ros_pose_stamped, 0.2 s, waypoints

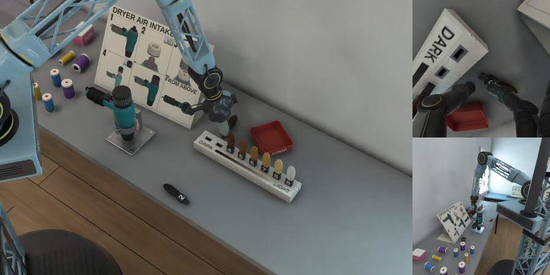R 740 160 39, 28 -1 -96, 15 99 3, 20, tips 0 -23 176, 30 122 159, 0 21 178, -30 125 157. Base. Camera 342 -1031 1456, 17 63 -76, 97 -25 1
pose: {position: {x: 0.7403, y: 0.1598, z: 0.0391}, orientation: {x: 0.078, y: 0.987, z: 0.005, w: 0.140}}
gripper: {position: 0.0201}
thumb: {thumb_x: 0.0000, thumb_y: -0.0227, thumb_z: 0.1759}
index: {index_x: 0.0303, index_y: 0.1223, index_z: 0.1592}
middle: {middle_x: 0.0000, middle_y: 0.0207, middle_z: 0.1780}
ring: {ring_x: -0.0303, ring_y: 0.1246, ring_z: 0.1571}
base: {forward: 0.0000, left: 0.0000, turn_left: 0.000}

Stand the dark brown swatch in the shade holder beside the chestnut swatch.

pose: {position: {x: 0.7403, y: 0.1598, z: 0.0311}, orientation: {x: 0.071, y: 0.987, z: 0.003, w: 0.143}}
gripper: {position: 0.0194}
thumb: {thumb_x: 0.0000, thumb_y: -0.0226, thumb_z: 0.1759}
index: {index_x: 0.0303, index_y: 0.1256, index_z: 0.1560}
middle: {middle_x: 0.0000, middle_y: 0.0213, middle_z: 0.1784}
ring: {ring_x: -0.0303, ring_y: 0.1242, ring_z: 0.1565}
base: {forward: 0.0002, left: 0.0000, turn_left: 0.000}
